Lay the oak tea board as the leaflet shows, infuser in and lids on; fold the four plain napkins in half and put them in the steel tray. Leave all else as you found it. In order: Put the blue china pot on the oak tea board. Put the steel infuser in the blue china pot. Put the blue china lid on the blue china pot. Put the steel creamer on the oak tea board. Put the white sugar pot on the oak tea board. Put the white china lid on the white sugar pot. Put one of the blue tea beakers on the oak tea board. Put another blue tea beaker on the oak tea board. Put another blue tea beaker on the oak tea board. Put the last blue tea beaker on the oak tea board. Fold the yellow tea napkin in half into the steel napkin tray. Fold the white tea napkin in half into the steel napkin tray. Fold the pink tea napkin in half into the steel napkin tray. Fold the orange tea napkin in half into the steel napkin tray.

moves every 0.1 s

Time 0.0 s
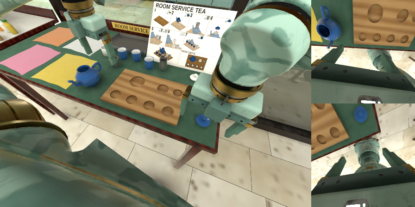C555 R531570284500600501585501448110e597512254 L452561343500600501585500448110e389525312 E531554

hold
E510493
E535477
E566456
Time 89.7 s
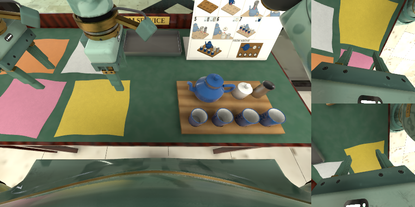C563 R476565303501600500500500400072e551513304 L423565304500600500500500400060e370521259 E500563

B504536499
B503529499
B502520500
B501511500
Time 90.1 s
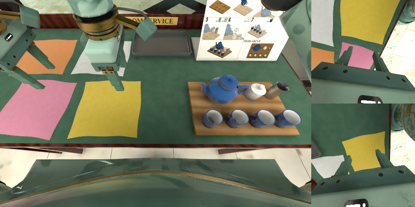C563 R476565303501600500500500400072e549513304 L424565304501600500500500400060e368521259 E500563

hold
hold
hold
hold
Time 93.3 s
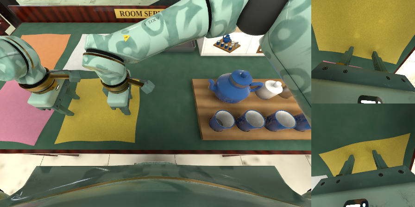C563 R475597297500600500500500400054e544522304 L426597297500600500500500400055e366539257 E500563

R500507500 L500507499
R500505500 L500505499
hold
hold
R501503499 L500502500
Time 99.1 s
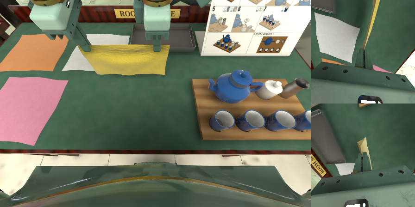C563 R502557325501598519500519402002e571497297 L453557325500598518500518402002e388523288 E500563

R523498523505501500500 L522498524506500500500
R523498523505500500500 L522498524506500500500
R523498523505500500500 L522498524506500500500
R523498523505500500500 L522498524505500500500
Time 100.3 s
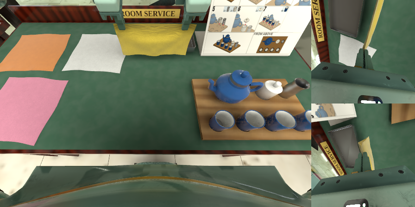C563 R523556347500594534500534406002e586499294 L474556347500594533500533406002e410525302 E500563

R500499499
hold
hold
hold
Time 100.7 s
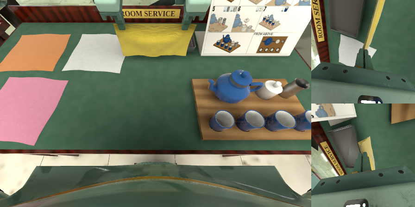C563 R523556347500594534500534406002e586499294 L474556347500594533500533406002e410525302 E500563

hold
R502499507502501500500 L501499507502500500500
R504500516504501500500 L503499516504500500500
R507500524506500500500 L505500524506500501500
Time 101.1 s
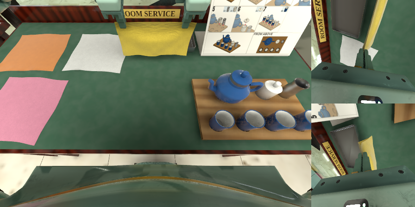C563 R524556350501593536499536407002e586500294 L475556351500594535500535406002e412526302 E500563

R508500530507500500500 L507499529508500501500
R509500533508500500500 L508499533509500500500
R509500535509500500500 L507499535509500500500
R509500536509500500500 L507499536509501500500
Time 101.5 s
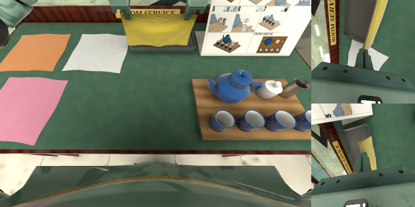C563 R527556364500589546499546411002e585503296 L478556364500589545500545411002e418530305 E500563

R509499536509500500500 L508498536510501500500
R509499536509500500500 L508499536510500500500
R509499536509500499500 L507498536510500501500
R508500536509500499500 L506498536510500501500
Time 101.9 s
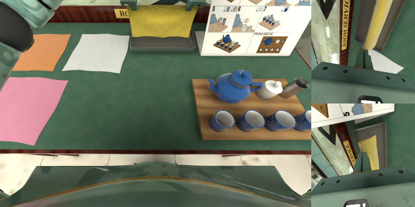C563 R531556379500583556499556417002e583507298 L482556379500583556500556417002e427533307 E500563

R506499536510500500500 L505499536510500500500
R504500536510500500500 L503500536510500500500
R503500537510500500500 L501500536511500500500
R501501537511500500500 L499500537511500500500
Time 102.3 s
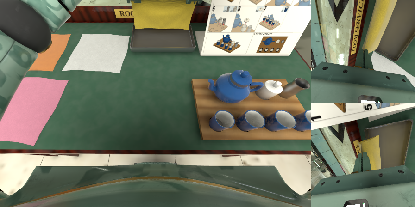C563 R533556395500575566499566425002e578513302 L484556395500575566500566425002e435534307 E500563

R501502536511500500500 L498500536511500500500
R501505531510500499500 L499503532510500501500
R501508525508500499500 L499507526508500501500
R500513515 L499513515
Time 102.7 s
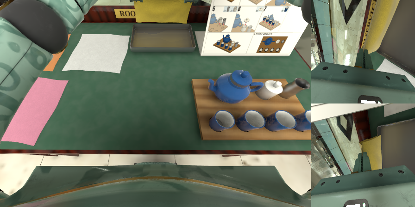C563 R533559408500566575500575434002e570520305 L484558408500566575499575434002e444534307 E500563

R500517506 L499517505
R501518500500500500500 L498518500
R501515499 L499516499500500500500
R501510498 L499509499
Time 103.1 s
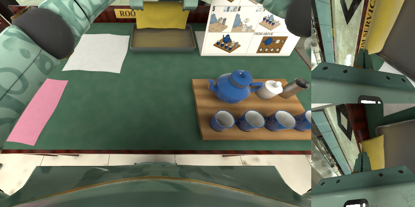C563 R533566409500565576500576435002e569524306 L484566410500565576499576435002e444538307 E500563

hold
R501499499
hold
hold
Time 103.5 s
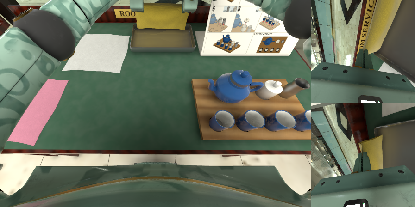C563 R533567409500565576500576435002e569525306 L484567410501565576499576435002e444538307 E500563

hold
hold
hold
hold
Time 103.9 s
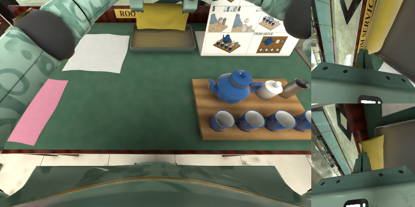C563 R533567409500566576500576434002e569525306 L484567410501565576499576435002e444538307 E500563

hold
hold
hold
hold
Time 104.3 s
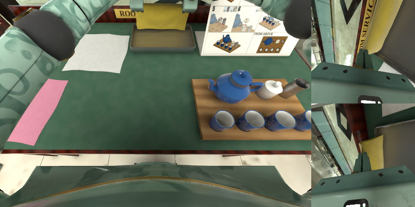C563 R533567409500566576500576434002e569525306 L484567410501565576499576435002e444538307 E500563

hold
hold
R501503496499501500500 L499503495498500500500
R501507492497501500500 L499507491497499500500
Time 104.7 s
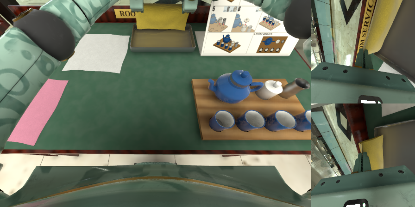C563 R533568409500566575499575434002e570525306 L484567409501566575499575434002e444539307 E500563

R500511488496500500500 L499511488496499500500
R500513486496500500500 L499514486496500500500
R501515484495500500500 L499516484495500500500
R501516483494500499500 L499517483494500500500e489506499
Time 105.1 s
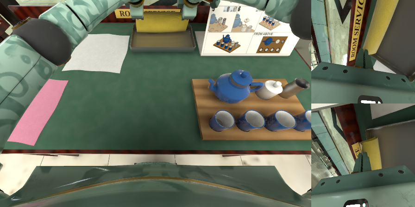C563 R533573403500570571499571430002e573525305 L484573404501570571500571430002e439542307 E500563

R500516482494500499500 L499517482494499500500
R500516481494501500500 L499517481494499500500
R501516481493501500500 L499517481493500500500
R501516481492500500500 L500516481492500500500
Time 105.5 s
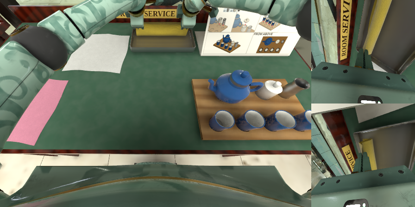C563 R532581396501576565499565424002e576525305 L484581396500576565500565424002e435546306 E500563

R501516481492500500500 L499516481491500500500
R501517480492500500500 L499516481491500500500
R500516480491500500500 L500516480491500500500
R500515481491500500500 L500515480491499501500
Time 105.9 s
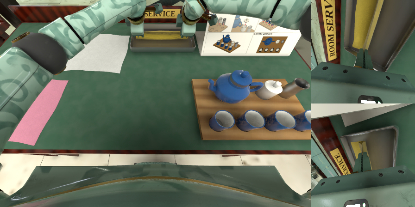C563 R532588388500583555499555417002e578526304 L484588388501583555500555417002e433549306 E500563

R501513483491500500500 L500513482491499500500
R501511484491500500500 L500512485491500500500
R500509487493500499500 L499510487492500500500
R500507490494500499500 L499507489494500500500
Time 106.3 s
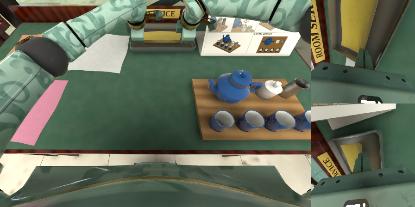C563 R532593382500589545499545411002e579527304 L484593382500590544500544410002e433550305 E500563

R500503494 L499503494
R500500497
L500499499
L500499499
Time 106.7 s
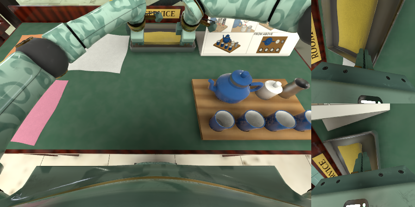C563 R532594380500591542500542409002e578527304 L484594380501591542500542409002e433551305 E500563

R501499500500500500520 L500499499500500501520
hold
L500499500500500500500
R499499499
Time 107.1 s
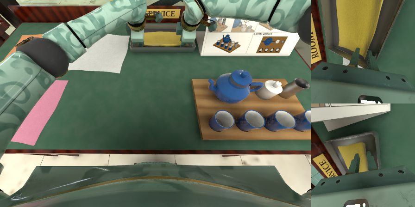C563 R532594381500591542499542409022e578528304 L484594381500591542500542409022e433551305 E500563

hold
hold
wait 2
R500494497 L500494497
R500488494 L500488494
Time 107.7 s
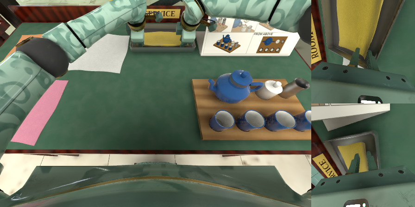C563 R532593380500591542500542409022e579527304 L484594380500591542500542409022e433551305 E500563

R500481492 L500482492
R500479490 L501479491
R499476489498500501500 L500476490498500500500
R498476488495500501500 L498474489495500500500
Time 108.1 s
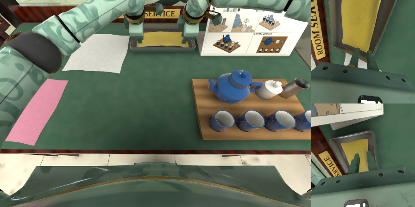C563 R532585376500591541500541409022e582521303 L484585377500591541500541409022e430547306 E500563

R497475487492500500500 L496474488492500500500
R495476487490500500500 L495475488490500500500
R494478487489501500500 L495478489489500500500
R493482487489501500500 L494482490489501500500
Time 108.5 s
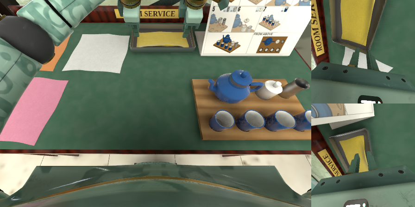C563 R530575371500596529499529404022e579515302 L482575372500596529500529404022e431540307 E500563

R490487488488501500500 L492487491488502500500
R489492489487502500500 L491492491487502500500
R489495491487503500500 L491496493487502500500
R490497492489502500500 L492497494489502500500
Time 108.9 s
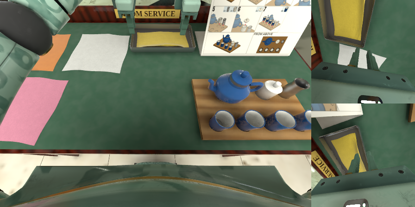C563 R526571367500599511496511401022e570513303 L478571369501599511497511401022e434535307 E500563

R492498493491502500500 L493498494491502500500
R494498494493502500500 L494497495493501501500
R496499496496501500500 L497498497496500501500
L500499499
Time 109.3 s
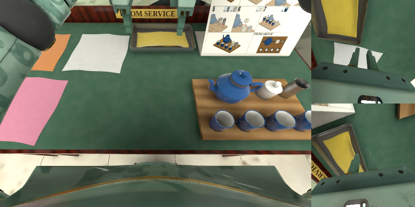C563 R523571365500600500494500400022e564514304 L476571367500600501495501400022e437532307 E500563

L500500500500500500500
hold
hold
L500499499
B500506500
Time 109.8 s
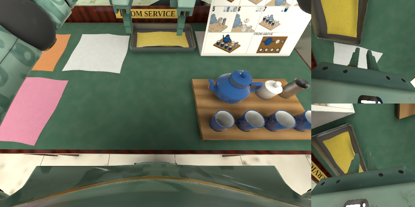C563 R523571364500600500494500400022e564514304 L476571367500600500495500400022e437532308 E500563

B501517500
B502530500
B503542500
R498499500 B504551500
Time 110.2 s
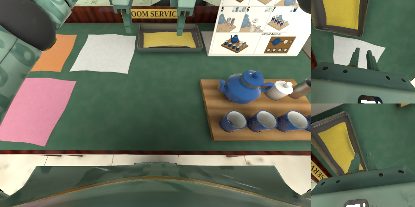C563 R523571365499600500494500400022e561514304 L476571367500600500495500400022e434532308 E500563

B504558500
B504563500
B505565499
B505565499
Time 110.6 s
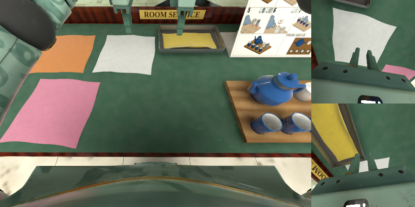C563 R523571365500600500494500400022e560514305 L476571367500600500495500400022e434532308 E500563

B504561500
B504556500
B503548500
B503538500
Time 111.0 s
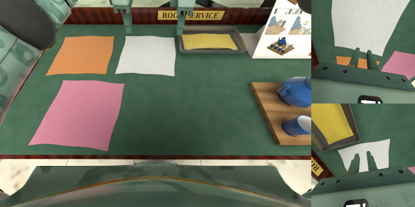C563 R523571365500600500494500400022e564514304 L476571367500600500495500400022e438532307 E500563

B502526500
B501513500
hold
hold
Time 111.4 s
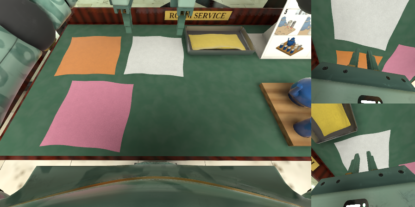C563 R523571365500600500494500400022e564514304 L476571367500600500495500400022e437532308 E500563

hold
hold
hold
hold
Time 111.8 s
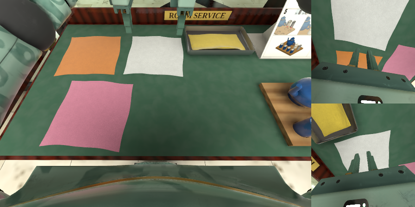C563 R523571365500600500494500400022e564514304 L476571367500600500495500400022e437532307 E500563

R500500499500500500533 L500500499500500500533
R500506500 L500507500
R500514500 L500514500
R500521500 L501520501
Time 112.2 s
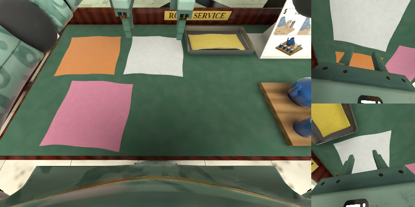C563 R523574365500600500494500400055e564516305 L476574367500600500495500400055e437534308 E500563

R500524500 L501523501
R500525501 L501525500
R500524501 L500524500
R500522500 L500523501
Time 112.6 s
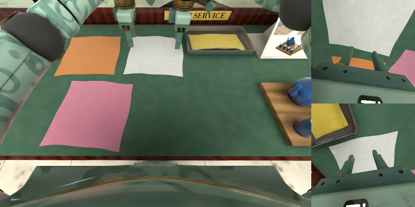C563 R523584365500600500494500400055e564522306 L476584368500600500495500400055e437540307 E500563

R500520499 L500521500
R500518500 L501518500
R500517500 L500517500
R500514499 L500514499
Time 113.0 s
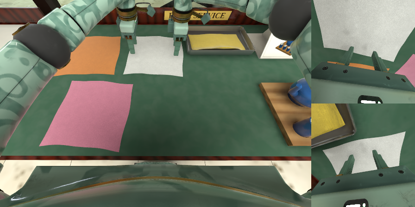C563 R523592365500600500494500400055e564527306 L476592368500600500495500400055e438545307 E500563

R500513499 L500513499
R500510499 L500510499
R500509499 L500509499
R500507499 L500507499
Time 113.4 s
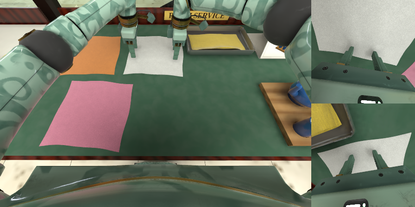C563 R523598365500600500494500400055e564529307 L476598368500600500495500400055e438548306 E500563

R500505500 L500505500
hold
hold
R500502500499499500494 L500502500500501500494
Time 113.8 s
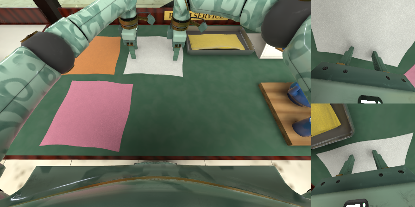C563 R523599366500600500494500400055e563530307 L476599368500600500495500400055e438548307 E500563

hold
hold
R500502499500500500494 L500502500500500500494
hold
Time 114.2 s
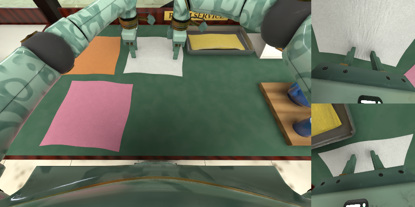C563 R523599366500600501495500400044e563530307 L476599368500600500494500400044e438548306 E500563

R500502499499500500494 L500502500500500500494
hold
R500502499499500499494 L500502500500500500494
hold
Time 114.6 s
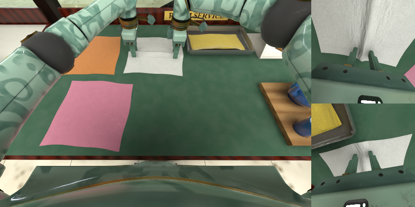C563 R523599366500600500495500400033e563530307 L476599368500600500494500400034e438548306 E500563

R500502498499500500494 L500502499500500500494
hold
R500502499499500500494 L500502500500500501494
hold
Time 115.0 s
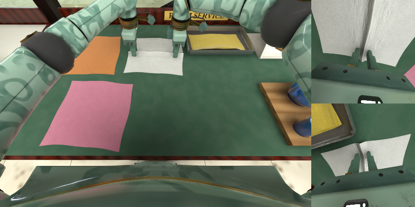C563 R523599366500600500495500400022e563530307 L476599368500600500494500400023e438548306 E500563

R500502498500500500494 L500502500500500500494
hold
R500502499499500500494 L500502499500500500494
hold
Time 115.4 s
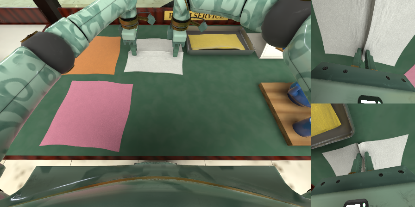C563 R523599366500600500494500400011e563530307 L476599368500600500494500400012e438548306 E500563

R500502499499500500497 L500502500499500500496
hold
R500502499500500500497 L500502500500500500497
hold
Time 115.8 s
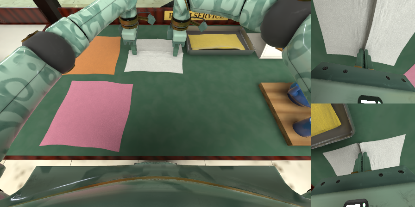C563 R523599366500600500494500400002e563530307 L476599368500600500494500400002e439548306 E500563

hold
R500496499500500500500 L499495500
R500488499501500500500 L499487500501500500497
R500479500502500500500 L500478499503500500500
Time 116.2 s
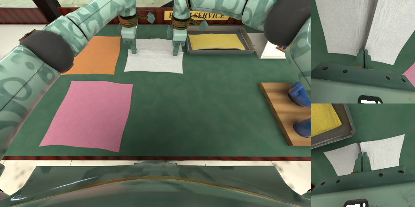C563 R523597365500600501495501400002e564528306 L476597368500600500494500400002e438547306 E500563

R500474499502500500500 L500472498503500500500
R500471499502500500500 L500469499503500500504
R500470500503500500500 L501468500503500500500
R500469500503500500500 L500468500503499501500
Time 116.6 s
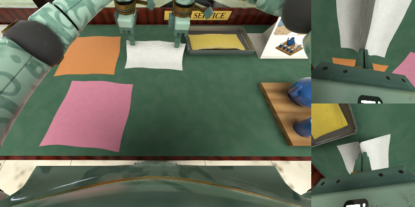C563 R523587365500600504495504400002e566521305 L476586368500600505494505400002e434542307 E500563

R500468499503500500500 L500468499503500501500
R500469499503500500500 L500468499503500500500
R500469500503500500500 L500468499503500500500
R500469500503500500500 L500469498503500500500
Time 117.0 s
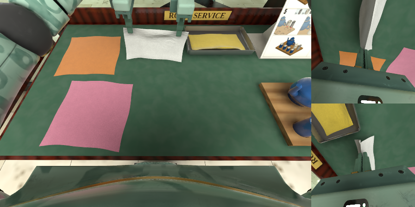C563 R523572366500600509495509401002e568513304 L476571368500600510495510401002e433535307 E500563

R500470498503500500500 L501470496503500500500
R500474494504500500500 L501474492505499500500
R501478490505500499500 L501479487506499500500
R502482485507499499500 L502484482508498500500
